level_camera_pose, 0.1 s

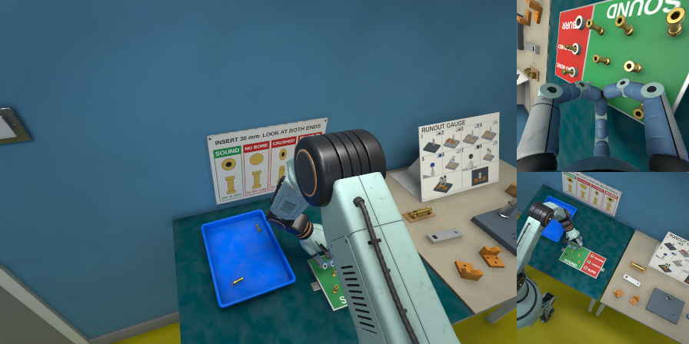R 242 696 450, 70 71 -8, -70 71 7, 6, tips 0 -11 130, 10 3 132, -11 3 132. Base. Camera 732, 0 63 78, 100 0 0
R560674362570571492430571507006t500500500i500500500m500500500 B500500500

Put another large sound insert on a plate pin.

R561675363570571492430571507000t500501501i497499498m502499499
